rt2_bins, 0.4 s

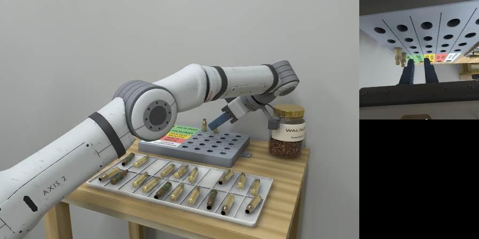R 699 252 71, -37 67 -65, -84 -53 -7, 19. Camera 208 -501 355, 43 86 -29, 89 -45 0

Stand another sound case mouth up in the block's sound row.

0 95 121 133 113 112 180 210
